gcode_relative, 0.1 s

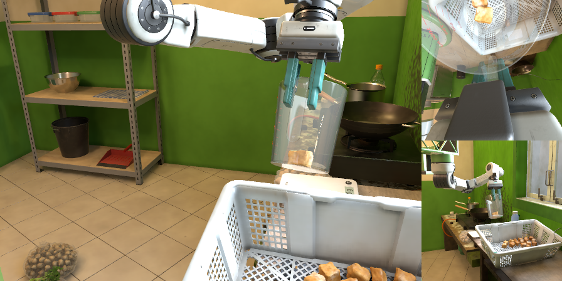R 491 -299 382, -41 -31 -86, 60 -80 0, 26. Camera 100 -743 530, 43 83 -35, 88 -47 -2

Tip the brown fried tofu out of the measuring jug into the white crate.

G91 G1 X-12.7 Y-8.9 Z4.0 A-2.2 B3.3 C-0.1 S0.2
